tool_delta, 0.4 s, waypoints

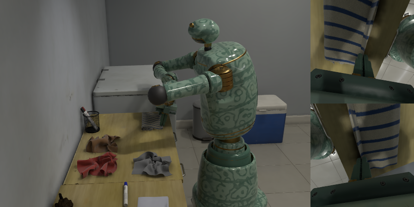R 15 710 1878, -25 97 0, -97 -25 -4, 2. L 19 713 1719, -24 97 -1, 97 24 4, 2. Base. Camera 1482, -1 33 94, 100 3 0

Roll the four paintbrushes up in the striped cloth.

R500500500501500500512 L500500500499500500512 B500500500
